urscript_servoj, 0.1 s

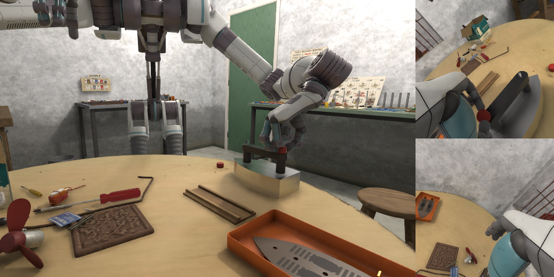R joints 82 58 -52 131 -126 93 -119, 612 -212 423, 0 0 -100, 100 0 0, 119, tips 21 -14 152, 30 130 154, 6 130 155. L joints 46 42 -24 88 81 -85 -69, 661 310 114, 0 1 -100, -7 100 1, 10, tips 24 -37 133, 27 -79 135, 9 -56 79. Torso joints 503. Base. Camera 1236 -54 291, -95 25 -21, 25 97 0
servoj([1.4252, 1.0174, -0.9127, 2.2853, -2.2059, 1.6183, -2.0847]) # right
rq_move(0) # right
set_thumb([0.021, -0.014, 0.152]) # right
set_index([0.030, 0.130, 0.154]) # right
set_middle([0.006, 0.130, 0.155]) # right
servoj([0.8094, 0.7310, -0.4129, 1.5298, 1.4184, -1.4840, -1.2090]) # left
rq_move(234) # left
set_thumb([0.024, -0.037, 0.133]) # left
set_index([0.027, -0.079, 0.135]) # left
set_middle([0.009, -0.056, 0.079]) # left
set_torso([0.503])
set_base([0.000, 0.000, 0.0000])

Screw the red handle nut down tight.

servoj([1.4254, 1.0185, -0.9115, 2.2874, -2.2045, 1.6182, -2.0833]) # right
servoj([0.9243, 0.6984, -0.5085, 1.4137, 1.4828, -1.6760, -1.5143]) # left
rq_move(255) # left
set_thumb([0.024, -0.039, 0.132]) # left
set_index([0.027, -0.076, 0.134]) # left
set_middle([0.009, -0.055, 0.079]) # left
